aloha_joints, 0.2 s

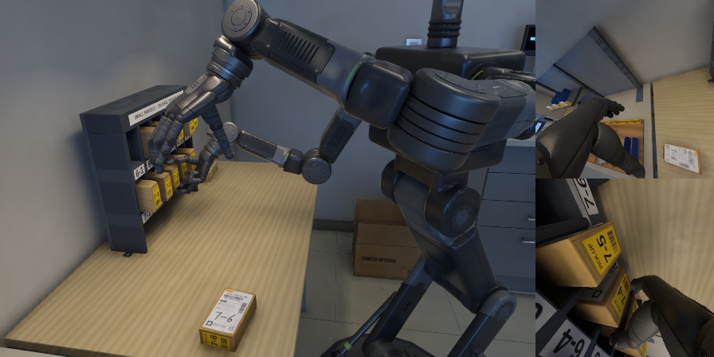R joints 19 15 25 91 32 -70 147, 575 -438 964, 99 12 -4, -3 -3 -100, 77, tips 13 3 124, 23 95 126, 5 94 125, -10 42 56, -22 42 51. L joints 96 27 -74 87 -118 89 -123, 567 94 1202, 0 0 -100, -100 0 0, 96, tips 15 12 123, 21 -106 124, 4 -106 125, -13 -107 122, -28 -104 102. Torso joints 383. Base. Camera 641 686 1412, -30 -87 -40, -94 33 -3
[1.674, 0.465, -1.293, 1.524, -2.051, 1.562, -2.149, 1.00, 0.015, 0.012, 0.123, 0.021, -0.106, 0.124, 0.004, -0.106, 0.125, -0.013, -0.107, 0.122, -0.028, -0.104, 0.102, 0.329, 0.257, 0.440, 1.585, 0.550, -1.223, 2.561, 0.80, 0.013, 0.003, 0.124, 0.023, 0.095, 0.126, 0.005, 0.094, 0.125, -0.010, 0.042, 0.056, -0.022, 0.042, 0.051, 0.383, 0.000, 0.000, 0.000]

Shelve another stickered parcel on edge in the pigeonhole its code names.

[1.674, 0.466, -1.293, 1.527, -2.051, 1.563, -2.148, 1.00, 0.015, 0.012, 0.123, 0.021, -0.106, 0.124, 0.004, -0.106, 0.125, -0.013, -0.107, 0.122, -0.028, -0.104, 0.102, 0.309, 0.250, 0.444, 1.614, 0.550, -1.231, 2.565, 0.98, 0.015, -0.010, 0.123, 0.023, 0.101, 0.125, 0.005, 0.104, 0.125, -0.010, 0.042, 0.060, -0.022, 0.041, 0.054, 0.383, 0.000, 0.000, 0.000]
